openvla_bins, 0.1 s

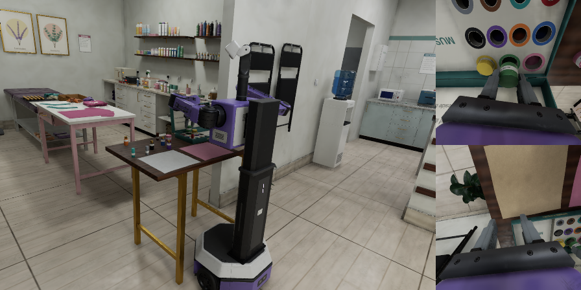R 161 -220 2003, -7 95 31, -68 18 -71, 50. L -217 -141 1997, -21 84 51, -85 11 -52, 39. Base. Camera 579, 7 -95 -31

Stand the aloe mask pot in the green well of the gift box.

128 128 128 128 128 128 136 128 129 128 128 128 128 92 128 128 128
